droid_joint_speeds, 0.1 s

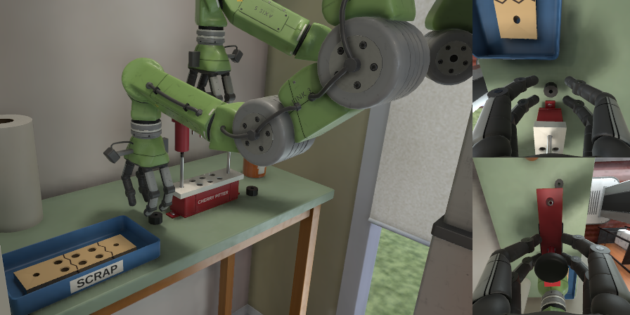R joints -34 -2 82 34 118 150 -27, 463 61 1034, 0 0 -100, -100 1 0, 26, tips 18 -21 145, 18 21 145, -18 21 145, -18 -21 145. L joints 4 -19 57 63 136 125 -48, 465 222 861, 0 0 -100, 100 -1 0, 41, tips 18 28 146, 18 -28 146, -18 -28 146, -18 28 146. Torso joints 774. Base. Camera -201 660 1246, 65 -68 -33, -71 -70 6

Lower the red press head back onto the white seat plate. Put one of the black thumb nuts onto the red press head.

[0.00, 0.01, -0.07, 0.04, 0.04, -0.05, 0.04, 0.91, 0.000, 0.000, 0.000, 0.000, 0.000, 0.000, 0.000, 0.000, 0.000, 0.000, 0.000, 0.000, 0.00, 0.00, 0.00, 0.00, 0.00, 0.00, 0.00, 0.67, 0.000, 0.000, 0.000, 0.000, 0.000, 0.000, 0.000, 0.000, 0.000, 0.000, 0.000, 0.000, 0.000, 0.000, 0.000, 0.00]
